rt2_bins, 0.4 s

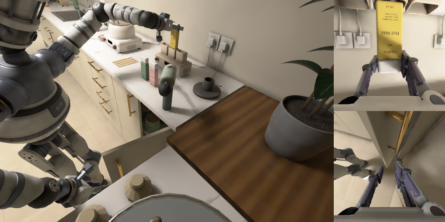R 318 -251 774, 23 44 -87, 88 -47 0, 30. L 550 492 1158, 56 78 -28, -81 59 1, 51. Camera 559 -499 1404, -2 75 -66, 100 8 5

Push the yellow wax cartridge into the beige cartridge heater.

0 128 128 128 128 128 128 190 128 128 128 128 128 128 168
